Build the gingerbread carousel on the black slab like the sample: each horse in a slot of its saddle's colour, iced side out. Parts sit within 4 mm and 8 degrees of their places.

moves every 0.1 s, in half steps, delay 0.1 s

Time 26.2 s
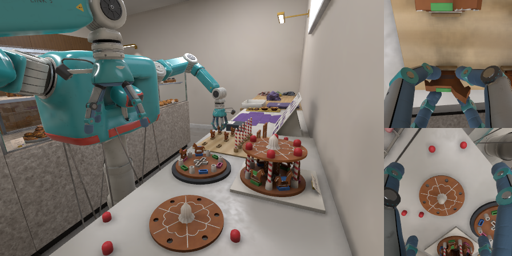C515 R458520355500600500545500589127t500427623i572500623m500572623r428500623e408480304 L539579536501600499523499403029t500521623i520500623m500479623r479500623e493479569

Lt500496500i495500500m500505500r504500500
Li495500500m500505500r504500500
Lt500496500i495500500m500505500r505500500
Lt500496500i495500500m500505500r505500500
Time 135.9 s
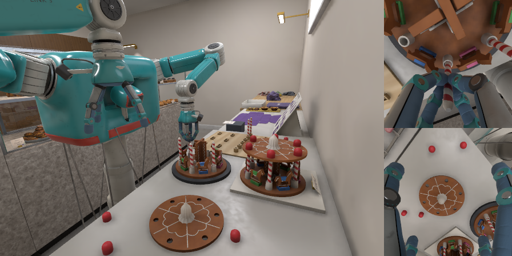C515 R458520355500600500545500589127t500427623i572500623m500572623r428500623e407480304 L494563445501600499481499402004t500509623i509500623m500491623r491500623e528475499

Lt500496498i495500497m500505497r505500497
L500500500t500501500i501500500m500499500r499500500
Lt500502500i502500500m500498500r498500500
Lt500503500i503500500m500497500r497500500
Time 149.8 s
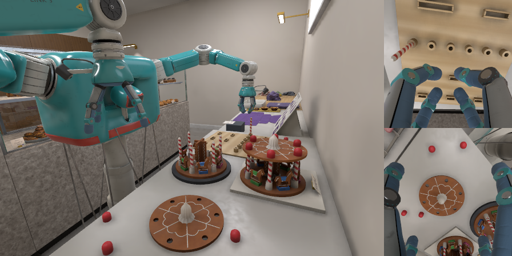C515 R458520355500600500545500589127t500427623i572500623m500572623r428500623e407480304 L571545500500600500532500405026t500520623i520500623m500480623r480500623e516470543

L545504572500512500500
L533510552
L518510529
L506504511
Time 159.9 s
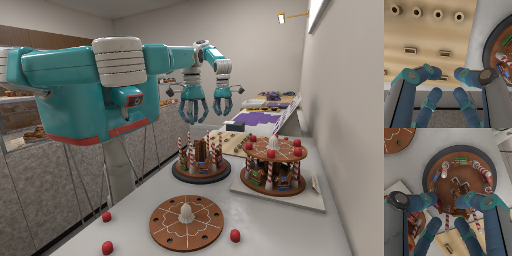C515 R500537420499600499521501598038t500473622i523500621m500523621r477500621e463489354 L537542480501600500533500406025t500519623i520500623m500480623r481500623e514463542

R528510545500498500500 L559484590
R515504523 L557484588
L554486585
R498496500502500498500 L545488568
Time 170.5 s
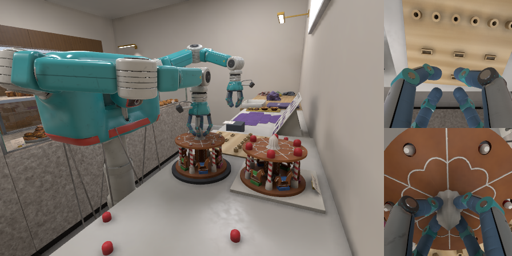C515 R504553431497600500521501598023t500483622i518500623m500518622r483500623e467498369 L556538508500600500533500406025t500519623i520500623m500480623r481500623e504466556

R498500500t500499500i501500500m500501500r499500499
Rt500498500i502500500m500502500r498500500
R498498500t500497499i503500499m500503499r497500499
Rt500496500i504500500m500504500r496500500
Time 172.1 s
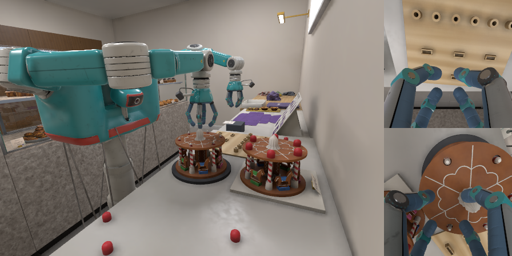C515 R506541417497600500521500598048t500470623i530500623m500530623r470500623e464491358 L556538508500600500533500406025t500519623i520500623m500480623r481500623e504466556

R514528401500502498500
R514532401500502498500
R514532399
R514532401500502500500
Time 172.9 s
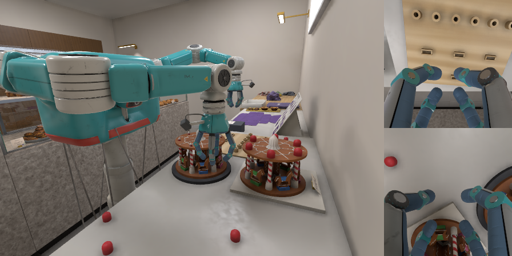C515 R513554374499600501525500597048t500470623i530500623m500530623r470500623e452499334 L556538508500600500533500406025t500519623i520500623m500480623r481500623e504466556

R515532403500504500500e481506479
R515530403
R512532410500502498500
R508530431
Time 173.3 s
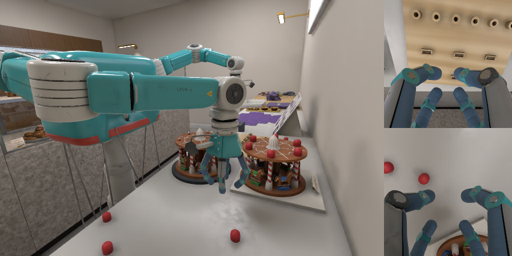C515 R517562353499600501527500596048t500470623i530500623m500530623r470500623e449501330 L556538508500600500533500406025t500519623i520500623m500480623r481500623e504466556

R505526456
R502514481
hold
hold
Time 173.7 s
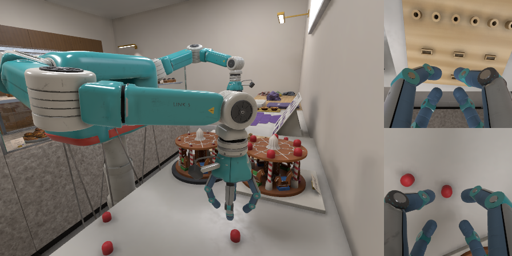C515 R518568342499600501527500596048t500470623i530500623m500530623r470500623e448504329 L556538508500600500533500406025t500519623i520500623m500480623r481500623e504466556

hold
hold
R502516502t500503500i496500500m500497500r504500500
R507538503t500502500i496500499r504500499
R509556506t500506499i491500498m500491498r510500498
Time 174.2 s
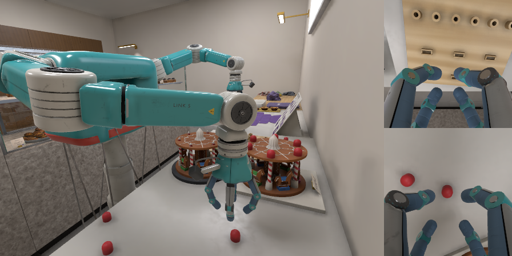C515 R519569342499600500527500596047t500470623i530500623m500530623r470500623e448504330 L556538508500600500533500406025t500519623i520500623m500480623r481500623e504466556

R511560506498500498500t500500501i499500500m500499500r501500500
R507556505t500503499i495500499m500495499r505500499
R503544504t500499501i502500501m500502501r498500501
R500534500r498500501
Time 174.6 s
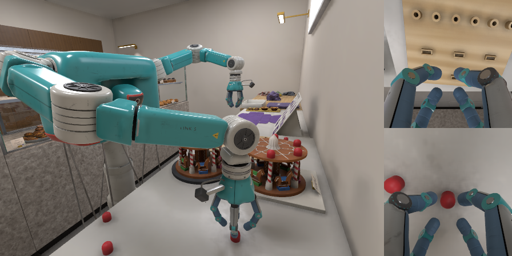C515 R521582343499600500527500596039t500473623i525500622m500525622r475500622e451511336 L556538508500600500533500406025t500519623i520500623m500480623r481500623e504466556

R498524500
R498512500
hold
hold
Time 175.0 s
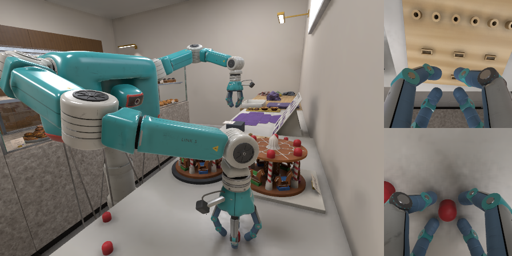C515 R521588343500600500527500596040t500473623i526500623m500526623r474500623e451515338 L556538508500600500533500406025t500519623i520500623m500480623r481500623e504466556

hold
Rt500506500i496500500m500496500r505500500
hold
Rt500506500i496500500m500496500r505500500
Rt500506500i496500500m500496500r505500500
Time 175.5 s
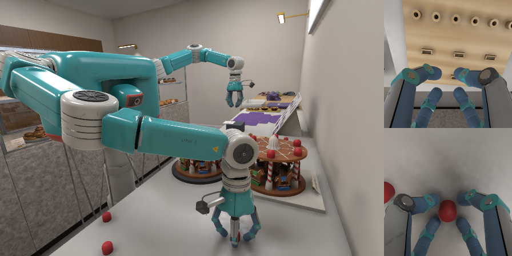C515 R521588343500600500527500596033t500478623i523500623m500524623r477500623e451515338 L556538508500600500533500406025t500519623i520500623m500480623r481500623e504466556

Rt500505500i496500500m500496500r505500500
Rt500506500i496500500m500496500r505500500
Rt500506500i495500500m500496500r506500500
Rt500506500i495500500m500496500r506500500
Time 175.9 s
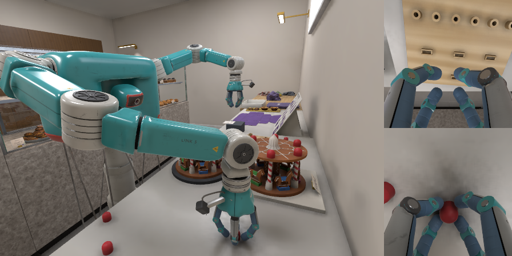C515 R521588343500600500527500596023t500484623i519500623m500520623r482500623e451515338 L556538508500600500533500406025t500519623i520500623m500480623r481500623e504466556

Rt500501500i495500500m500500501r506500500
Rt500502499i498500499m500498499r503500499
Rt500506497i494500497m500492497r507500496
Rt500510495i489500494m500487494r512500493
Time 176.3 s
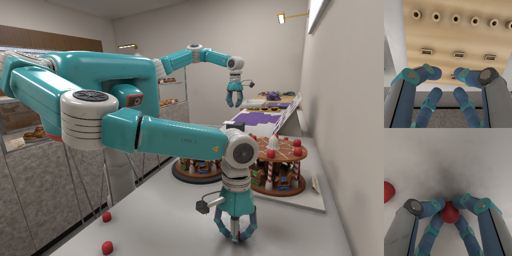C515 R521588343500600500527500596021t500486624i517500624m500520624r485500624e451515338 L556538508500600500533500406025t500519623i520500623m500480623r481500623e504466556

Rt500511494i487500493m500485493r514500492
Rt500509495
R498488502r512500494
R498472502
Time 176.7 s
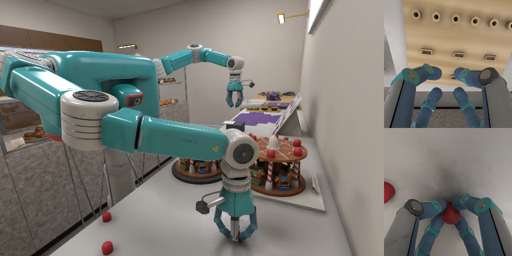C515 R521588343500600500527500596018t500488623i516500622m500519623r487500623e451515338 L556538508500600500533500406025t500519623i520500623m500480623r481500623e504466556

R493458516
R483454538
R476452562500498500500e491474475
R469448580500496500500e492472479
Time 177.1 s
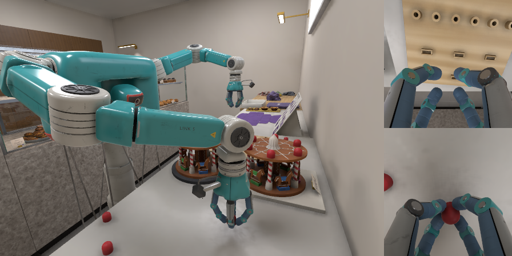C515 R519580349500600499527501596018t500488623i516500622m500519623r486500623e450511334 L556538508500600500533500406025t500519623i520500623m500480623r481500623e504466556

R465444589e497474486
R466442591502496502500e501478496
R464444593502494502500e509478504
R466442593
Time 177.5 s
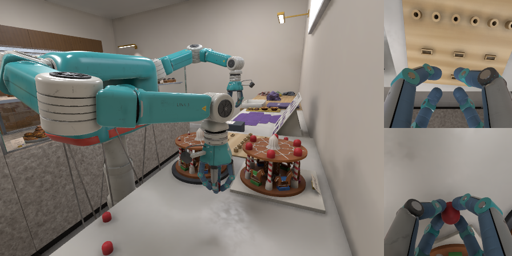C515 R512569367500600500524500597018t500488623i516500622m500519623r486500623e449506331 L556538508500600500533500406025t500519623i520500623m500480623r481500623e504466556

R464444593500496502500
R466442593500494502500
R466444593
R464446593500496500500t500508496i488501494m501485492r512501494
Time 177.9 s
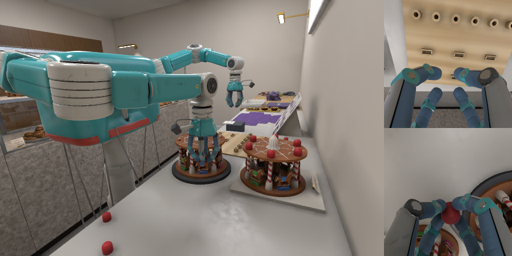C515 R505557387499600500520501598018t500488623i516500622m500519623r486500623e452501335 L556538508500600500533500406025t500519623i520500623m500480623r481500623e504466556

R464450593500496500500i488501494m501485492r511501494
R464452593500496500500i488501494m501486493r511501494
R468466582502496502500i488501494m501486493r511501494
R476484560i488502494m501486493r511502494
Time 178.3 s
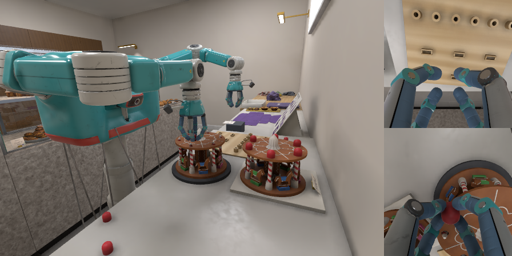C515 R497547406499600499518501598018t500488623i516500622m500518623r486500623e458496343 L556538508500600500533500406025t500519623i520500623m500480623r481500623e504466556

R485496536i488502494m501486493r511502494
R493500516500500500500i488502494m501486493r511502494
Ri488502494m501486493r511502494
R500498500i488502494m501486493r511502494
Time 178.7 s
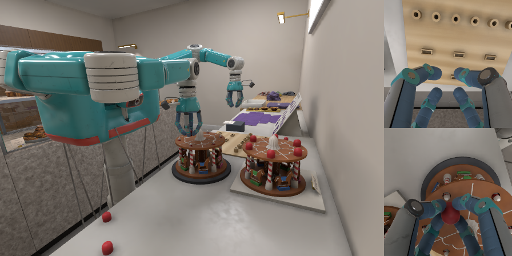C515 R494546413499600500517500599018t500488623i516500622m500518623r486500623e461496348 L556538508500600500533500406025t500519623i520500623m500480623r481500623e504466556

Ri488502494m501486493r511502494
R500506498i488502494m501486493r511502495
R503522493i488502494m501486493r511502495
R503530493i487502494m501486493r511502495
R501524496i488502494m501486493r511502494
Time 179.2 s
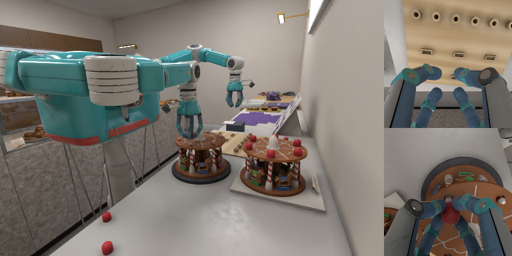C515 R495549412499600500517500599018t500488623i516500622m500518623r486500623e461497348 L556538508500600500533500406025t500519623i520500623m500480623r481500623e504466556

R498514500i488502494m501485493r511502494e500500500
R498510500i487502494m501485493r511502494e500500500
R498508500i487502494m501485493r511502495
R498508500i487502494m501485493r511502495
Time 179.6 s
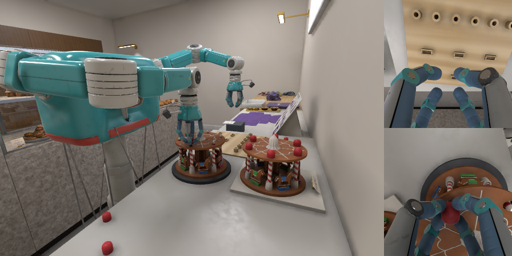C515 R495553412499600500517500598018t500488623i516500622m500518623r486500623e460499348 L556538508500600500533500406025t500519623i520500623m500480623r481500623e504466556

R500506500i487502494m501485493r511502495
Ri487502493m501485493r511502494
Ri487502493m501485493r511502494
Ri487502493m501485493r511502494
Ri487502494m501485493r511502495
R498500500t500504498i494501497m501492497r506501497
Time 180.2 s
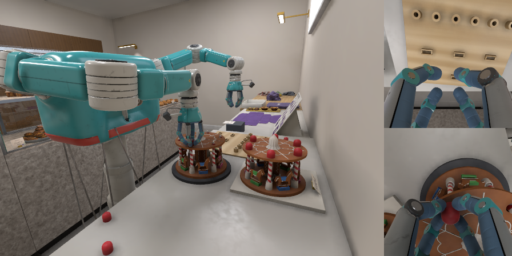C515 R495554412499600500517500599018t500488623i516500622m500518623r486500623e460500348 L556538508500600500533500406025t500519623i520500623m500480623r481500623e504466556

R498502500t500499500i499500500m500499500r501500500
R498504500t500498500i501500500m500501500r499500500
Rt500497500i502500500m500503500r497500500
Rt500497500i503500500m500504500r496500500
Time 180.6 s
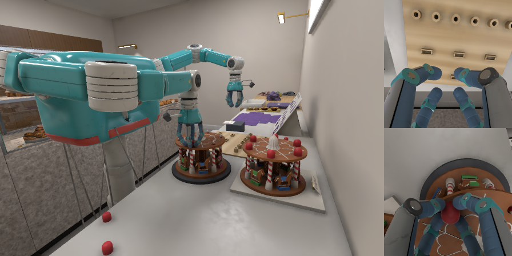C515 R495555412499600500517500599022t500485623i518500623m500520623r485500623e460500348 L556538508500600500533500406025t500519623i520500623m500480623r481500623e504466556

Rt500491500i508500500m500508500r491500500
Rt500489500i510500500m500509500r490500500
Ri506500500m500505500
R498488502m500501500
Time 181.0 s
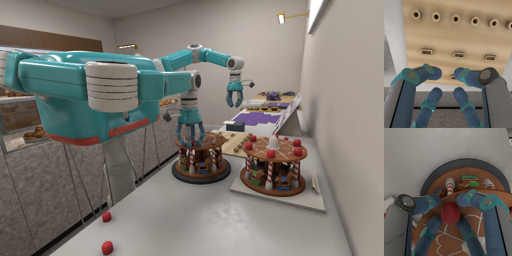C515 R495555412499600500517500599038t500476623i525500623m500527623r477500623e460500348 L556538508500600500533500406025t500519623i520500623m500480623r481500623e504466556

R498470502
R493456493
R483450479
R468462455
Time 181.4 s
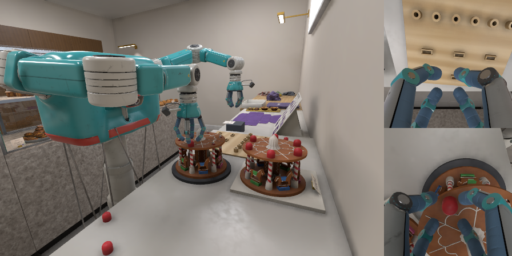C515 R494549411499600500517500599041t500473623i526500623m500527623r474500623e460498347 L556538508500600500533500406025t500519623i520500623m500480623r481500623e504466556

R451484428500502500500
R439506410500504500500
R436516407500504500500
R437522411500504500500
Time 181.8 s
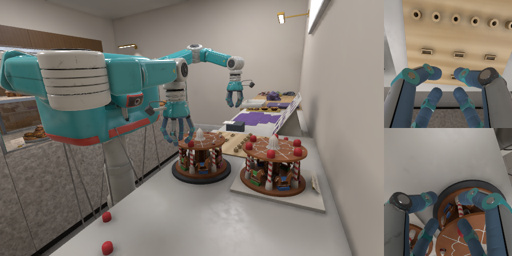C515 R484547395500600500519500598041t500473623i526500623m500527623r474500623e452497333 L556538508500600500533500406025t500519623i520500623m500480623r481500623e504466556

R437524413500504500500
R439526410500504500500
R439526410500504500500
R437526411500504500500
